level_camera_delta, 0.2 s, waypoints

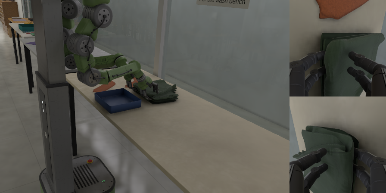R 86 604 1538, 51 79 33, -66 61 -44, 43, tips 19 -29 147, 18 29 146, -18 29 146, -18 -29 146. L -15 603 1691, 51 79 33, 66 -61 44, 43, tips 18 29 147, 18 -30 146, -18 -30 146, -18 29 147. Base. Camera 1459, 2 38 93, 100 -6 0

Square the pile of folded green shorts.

R498500498498500503501t500500500i500501500m500503500r500499500 L498500498498500503506t500500501i500494501m500496500r500500500 B500500500
